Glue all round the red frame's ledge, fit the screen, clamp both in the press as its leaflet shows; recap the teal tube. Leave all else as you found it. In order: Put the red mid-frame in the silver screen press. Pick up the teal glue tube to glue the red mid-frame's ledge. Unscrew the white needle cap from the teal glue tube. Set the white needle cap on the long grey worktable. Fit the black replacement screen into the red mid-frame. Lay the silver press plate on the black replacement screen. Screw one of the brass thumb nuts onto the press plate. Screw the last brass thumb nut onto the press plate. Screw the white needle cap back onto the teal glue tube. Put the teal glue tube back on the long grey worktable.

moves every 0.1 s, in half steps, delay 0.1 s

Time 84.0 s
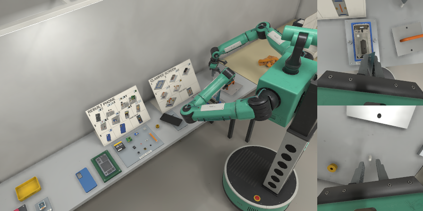C545 R585826655500600500457500410030e669730652 L579799580484591539593500537011e522772498

L492498491500500500497
L492498491
L492500491
L492500491
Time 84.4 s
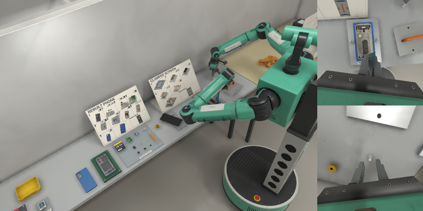C545 R585825655500600500457500410030e669730652 L577799579484591539593500537009e521772496

L491498491
L491498491
L492498491
L493498492
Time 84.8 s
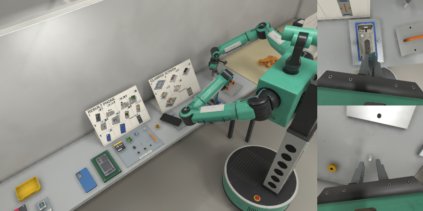C545 R585825655500600500457500410030e669730652 L575799577484591539593500537009e520771493

L493498492
L491498491
L490498490
L492498491
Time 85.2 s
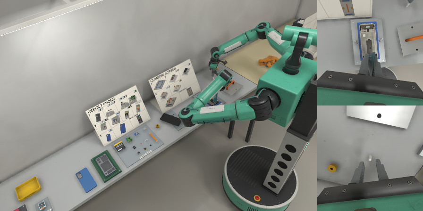C545 R585825655500600500457500410030e669730652 L573799576484591539593500537009e519771490

L493498492
L492498491
L492498491
L492498493
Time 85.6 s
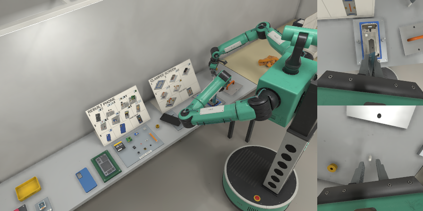C545 R585825655500600500457500410030e669730652 L571799574484591539593500537009e518770487

L494496497e500506491
L493496499
L494498501
L492498502
